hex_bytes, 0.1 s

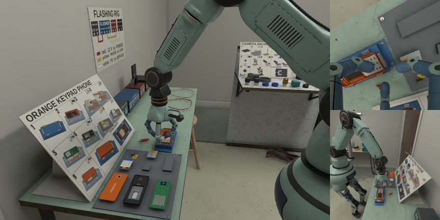R -22 450 724, 1 100 0, -91 1 -41, 41, tips 0 -29 132, 25 14 132, -25 14 132. Base. Camera 496, 0 41 91, 100 1 0

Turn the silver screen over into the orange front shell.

83B844818801803A33B46800800800800800800800800800800800800
